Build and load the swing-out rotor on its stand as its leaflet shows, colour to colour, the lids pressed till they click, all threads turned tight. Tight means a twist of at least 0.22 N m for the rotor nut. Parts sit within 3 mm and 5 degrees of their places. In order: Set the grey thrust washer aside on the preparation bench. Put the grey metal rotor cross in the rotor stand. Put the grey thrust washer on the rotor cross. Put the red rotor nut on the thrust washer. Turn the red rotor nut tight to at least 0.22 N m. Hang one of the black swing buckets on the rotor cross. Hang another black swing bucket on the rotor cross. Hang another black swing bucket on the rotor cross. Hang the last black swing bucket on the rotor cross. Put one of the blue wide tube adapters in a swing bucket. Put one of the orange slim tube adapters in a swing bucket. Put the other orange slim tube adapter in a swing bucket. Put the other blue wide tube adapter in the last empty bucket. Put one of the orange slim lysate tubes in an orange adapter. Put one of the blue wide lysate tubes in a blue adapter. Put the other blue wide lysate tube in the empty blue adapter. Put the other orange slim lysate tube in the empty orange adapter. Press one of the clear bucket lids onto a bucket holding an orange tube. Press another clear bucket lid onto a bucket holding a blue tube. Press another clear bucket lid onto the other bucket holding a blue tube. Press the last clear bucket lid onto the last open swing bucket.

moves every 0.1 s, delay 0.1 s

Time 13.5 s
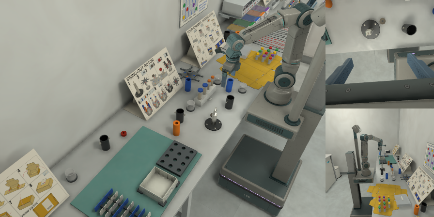C544 R586743557501600500557499582110e666662583

hold
R499507502500496500500
R496517505500490500500
R493531509500481500500
R492542510500471500460
R492547510500465500460
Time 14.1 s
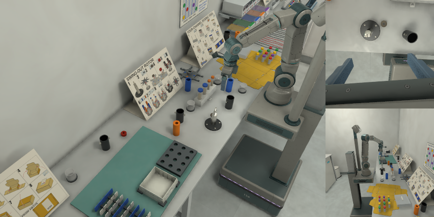C544 R584752560501600500540500592110e663662585

R493545510500463500460
R494542509500462501483
R494539508500462501500
R494538508501462501500
R493539508501462500500
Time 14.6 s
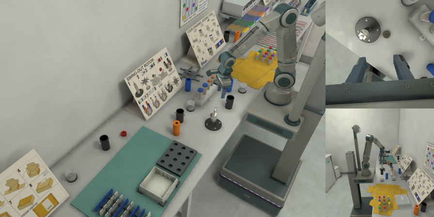C544 R580775564501600500474500597054e649665590

R494540509500462500500
R494541509500463500500
R494543509500463501500
R494547508500464500500
R494544508500470500500
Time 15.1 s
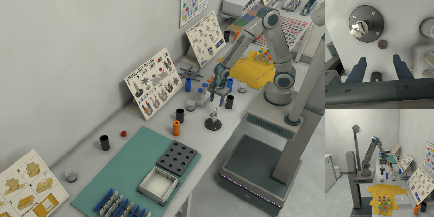C544 R577796569500600500419500559054e631672598

R495535506500479500500
R498521503500489501500
R500509501500496501500
hold
hold
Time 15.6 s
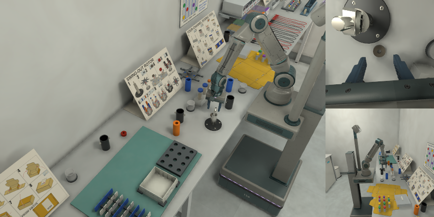C544 R576809571500600500406500535054e619680602

R500501500
R500507499
R500515499
R500521499
R501523500
R501521500
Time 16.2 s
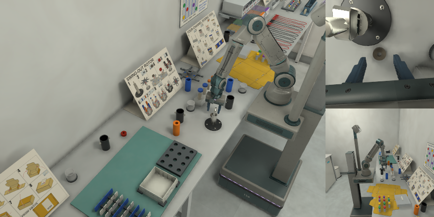C544 R576813570500600500406500535054e615683601

R500517500
R500510500
R500506500
hold
hold
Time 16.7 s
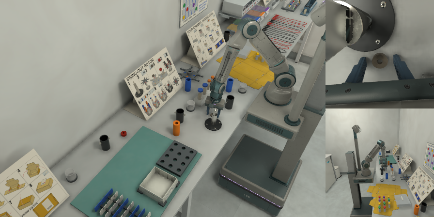C544 R576822570500600500406500535054e609687598

hold
R500500501500500500473
hold
hold
hold
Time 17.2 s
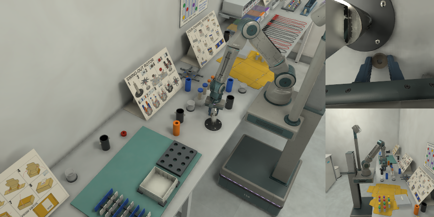C544 R576822570500600500406500535030e609687599

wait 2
R500486500e509493506
R498470499e520485510
R493452497e529479511
R485444493e529480508
R469450485e513491503
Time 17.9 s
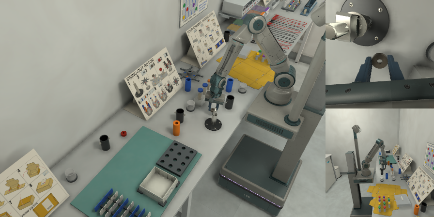C544 R574808570500600500406500535030e616682601

R456466477
R448491468
R451513461
R460527454
R468533449
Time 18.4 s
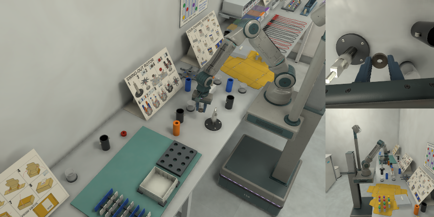C544 R552800554501600500406501535030e610687598

R478535444
R485536445
R491532455
R495528469
R498521485500500501500
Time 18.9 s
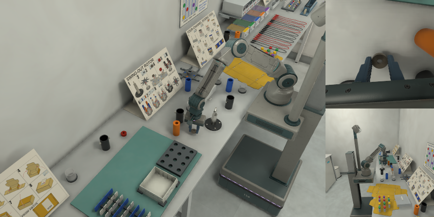C544 R543817529501600500406501535030e593705580

R500515495
R500508499
hold
hold
R500500500
hold
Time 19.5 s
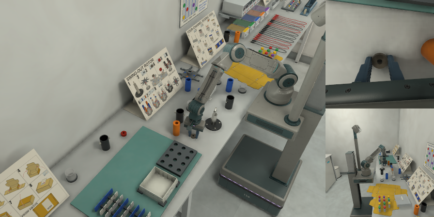C544 R542822526500600500406500535030e591710576

hold
hold
R500500500500500500512
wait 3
R500495501
R500482501
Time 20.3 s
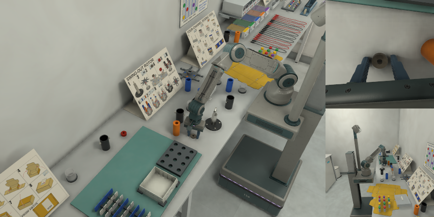C544 R542822526500600500406500535042e591710576

R499466504500503500500
R498450512500508500500
R496444525500513500521
R493450542500516500500
R490464556500518500500
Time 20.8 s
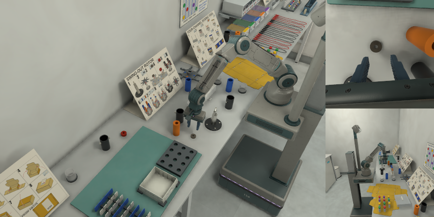C544 R541804531500600500410500544054e598699581

R488478565500520500500
R489488568500521500500
R491495569500523500500
R492499570500524500500
R493501571500525500500
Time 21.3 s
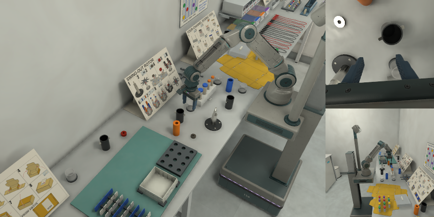C544 R536793563499600500432499574063e606691596

R495501571500525500500
R497501571500526500500
R500501571500526500500
R502501571500526500500
R504501570500526500500e506504527
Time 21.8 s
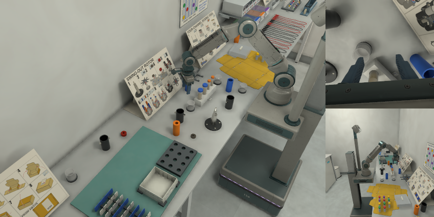C544 R533793600500600500472500596063e609690609

R507501570500525500500
R509501571500524500500
R510501570500523500500
R512502569500522500500
R514505569500521500500
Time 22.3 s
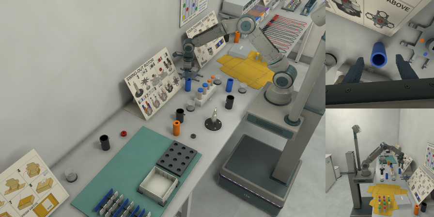C544 R536793636500600500516500599063e612693622

R514509568501519500500
R514517565501517500500
R513524555500514500500
R509527536500510500500
R504523517501506500500
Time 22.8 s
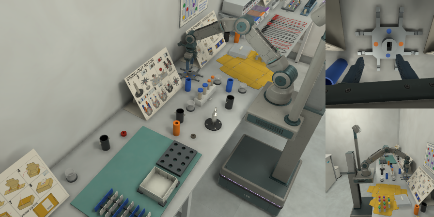C544 R543800670500600500548500588063e613702635

R501513505
hold
hold
hold
hold
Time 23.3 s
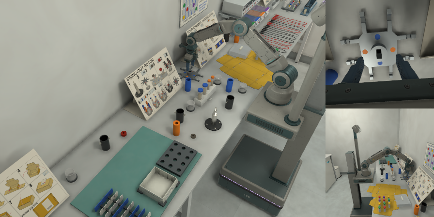C544 R544806675500600500552500585063e611706638

R500508499
R499516498
R499522498499501500500
R500522499
R501520500
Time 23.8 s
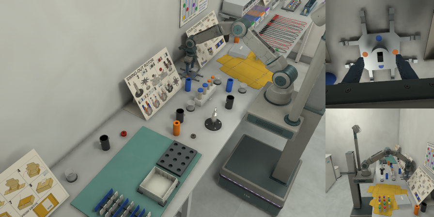C544 R543812674500600500553500585063e610708639

R500516500
R500511500
R500506500
R500502500
hold
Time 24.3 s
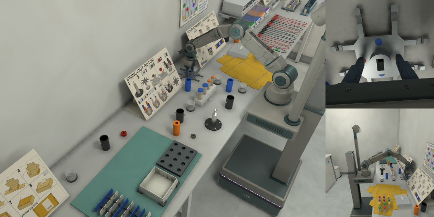C544 R543819674500600499553500585063e608712640

R500500500500500500470
hold
hold
hold
hold
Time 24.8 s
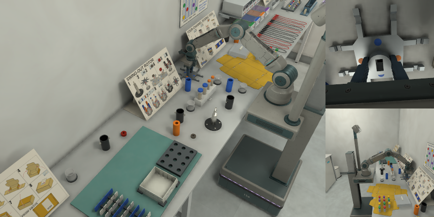C544 R543819674500600500553500585041e608712640

R500500500500500500492
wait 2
R500486500500499500500
R501471499500497500500
R502452495501493501500
R505441488500490500500
R508437478500487500500
R513443469500485500500
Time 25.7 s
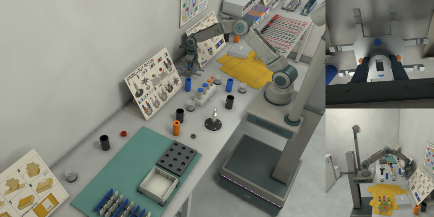C544 R544803672500600500545500589041e613702636

R517454457500482500500
R520465449500481500500e529464476
R521476442500480500500
R522485439500480500500
R520491437500479499500
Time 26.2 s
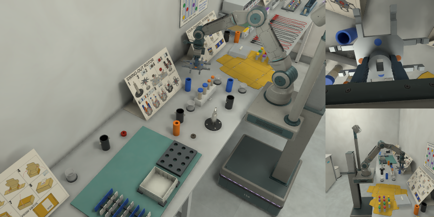C544 R552783652499600500519500598041e627683624

R519495436499478499500
R517496436499477500500
R515496435500477500500
R512496434500478500500
R510496434500478500500
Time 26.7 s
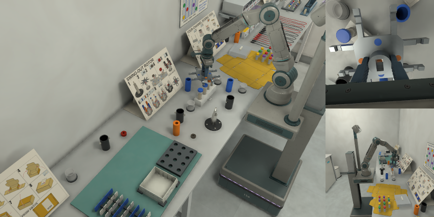C544 R563779617500600500476500597041e637672610

R508496434499478500500
R506496434500479500500
R503496433500480500500
R501496433500481500500
R499496434499482500500
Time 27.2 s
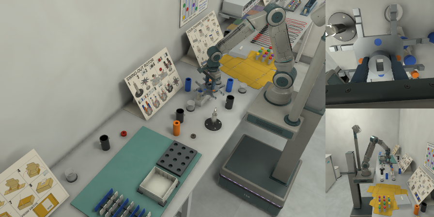C544 R567778586500600501444499583041e638670600

R498498435499483500500
R498500435500485500500
R497501438500488500500
R497504451500491500500
R498506469499494500500
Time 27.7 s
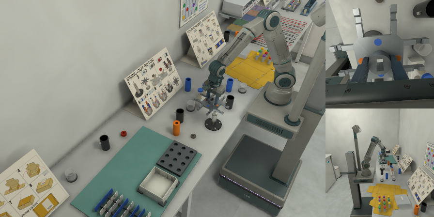C544 R567778549500600500421499561041e629673592

R499505486
R500501496
R501499500500500500500
hold
hold
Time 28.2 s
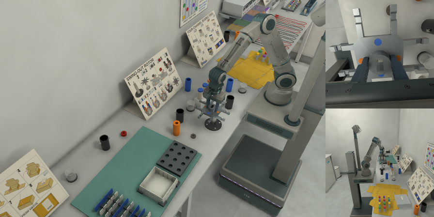C544 R567780541500600500418500557041e624676589

hold
R506499509
R513500517
R515501520
R513501517
R510502513
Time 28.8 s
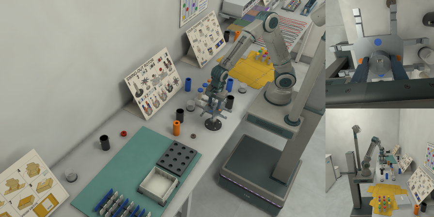C544 R571781546500600500418500557041e629673591

R508501511
R506500507
R503500504
R502503502
R501507501
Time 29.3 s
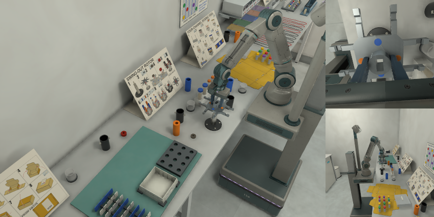C544 R574782551500600500417500556041e632672592

R501510500
R500511499
R500510500
R500508500
R500505500
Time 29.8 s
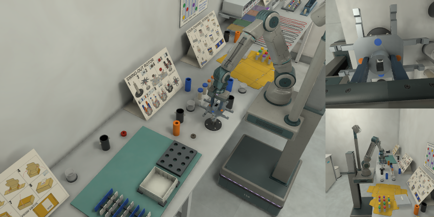C544 R574788551500600500417500556041e629673592

R500503500
R499501501
R499500502
R500501501
R501501500
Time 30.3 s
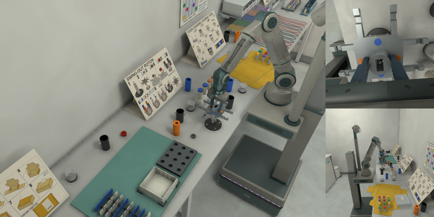C544 R574790551500600500417500557041e627674592

hold
hold
hold
R501503500
R501507500
R501511500e490506503
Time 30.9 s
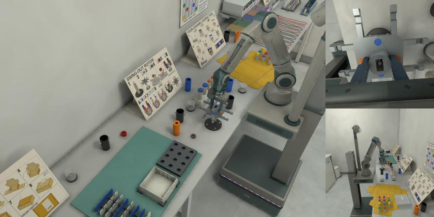C544 R574791551500600500417500556041e627674592

R500512500e489506502
R500511500
R500508500
R501504500
R501501500
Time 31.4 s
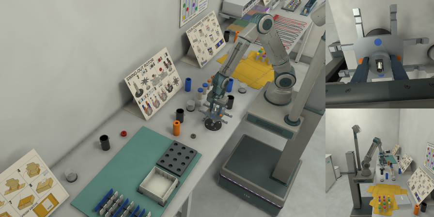C544 R574797551500600500417500557041e622677592

hold
hold
R500498500
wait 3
R500500500500500500512
hold
hold
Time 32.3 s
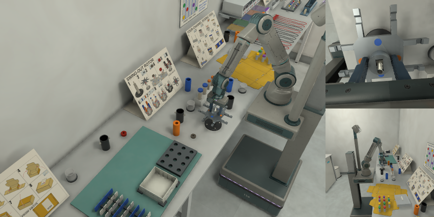C544 R574797551500600500417500556053e622677592

hold
R501496500
R501486500
R496478497
R484475488
R471482478500501500500
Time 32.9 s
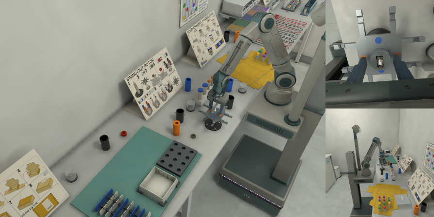C544 R574792551500600500417500556053e625675592

R460498470
R456513467
R455522466
R458528468
R463536473
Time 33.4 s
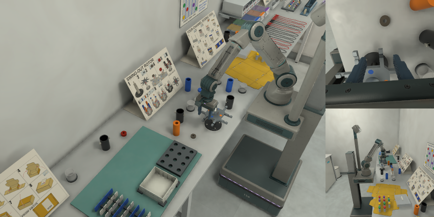C544 R557791538500600500418500557053e609686585

R472539479
R484534488
R494524495500501501500
R499511499
R500503500
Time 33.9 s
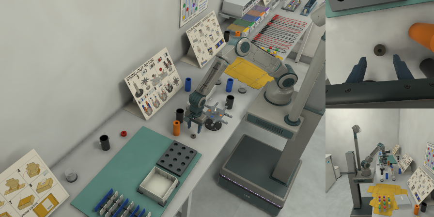C544 R543809526500600500418500558053e596702577

hold
hold
hold
R500507500
R500515500
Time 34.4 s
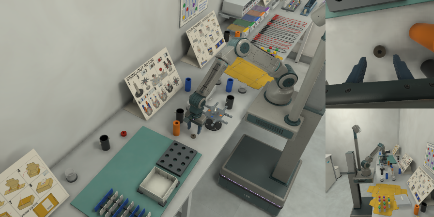C544 R543810526500600500418500558053e596702577

R500522500
R500523499
R500520500
R500515500
R500509500
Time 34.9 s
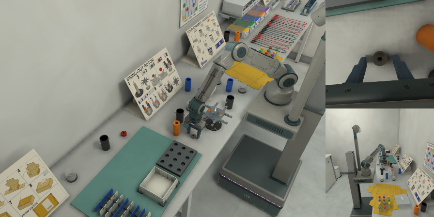C544 R542820526500600500419500558053e593708575

R500505500
hold
R500501500
R501501500500500500474
hold
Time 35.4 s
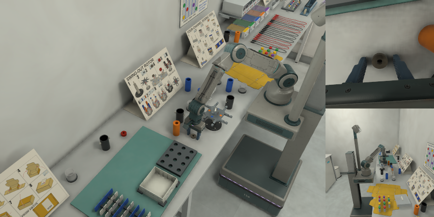C544 R542822526500600500418500558053e592709574

hold
hold
hold
R499501500500500500496
hold
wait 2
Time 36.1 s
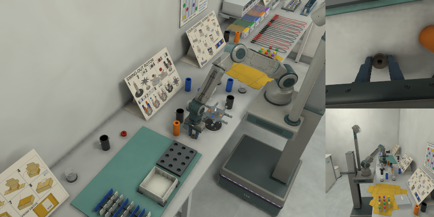C544 R542822526500600500418500558030e592709574

R500486501
R501470501
R504450502
R507440505500499500500e521468515
R514435511
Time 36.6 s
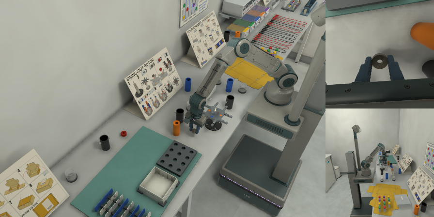C544 R543808527499600500418500558030e596703576

R522439518
R534451525
R543465533
R549480539500499499500
R550491539
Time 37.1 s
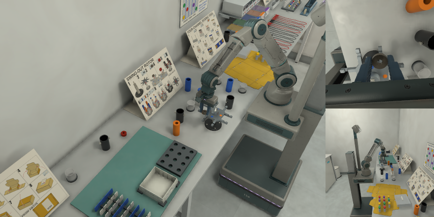C544 R559783539499600500418499557030e615682587

R541502531
R528508521
R513507510
R504503503
hold
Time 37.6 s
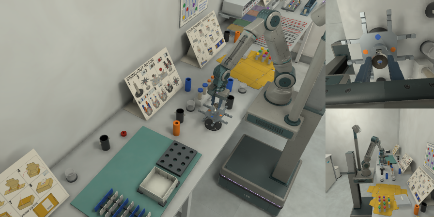C544 R574784551500600500417500556030e630672592

hold
hold
R500502500
R500505500
R500506500
R500506500
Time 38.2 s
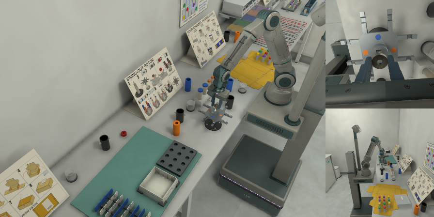C544 R574786551500600500417500556030e630672592

R500506500
R500506500
R500505500
R500505500
R500506500
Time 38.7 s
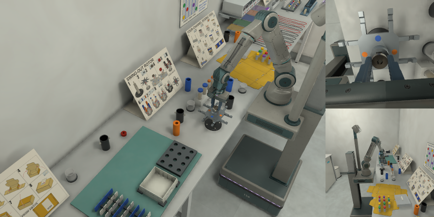C544 R574788551500600500417500556030e628673592

R500506500
R500506500
R501506500
R501506500
hold
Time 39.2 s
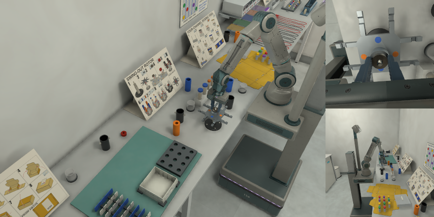C544 R574792551500600500417500557030e626675592

R500501500
hold
hold
R500500500
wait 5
R500500501500500500512
hold
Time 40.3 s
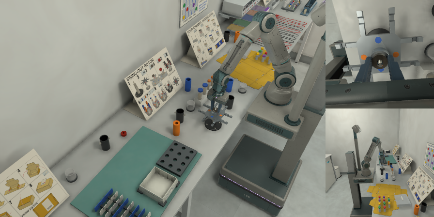C544 R574792551500600500417500556030e625675592

hold
hold
R500498500
R500488500
R501477505500502500513
R504473525500509500500
